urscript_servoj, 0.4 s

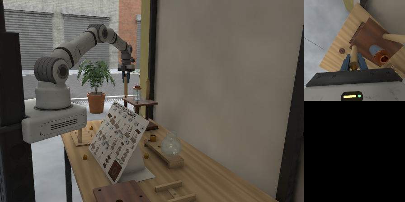R joints -16 59 51 0 70 2, 758 195 1033, 0 0 -100, 23 -97 0, 23. Torso joints 599. Base. Camera -561 -984 1293, 79 57 -22, 59 -81 3
servoj([-0.2719, 1.0266, 0.8842, 0.0009, 1.2272, 0.0372])
rq_move(201)
set_torso([0.599])
set_base([0.000, 0.000, 0.0000])

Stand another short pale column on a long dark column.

servoj([-0.2721, 1.0345, 0.8949, 0.0010, 1.2093, 0.0373])
rq_move(220)
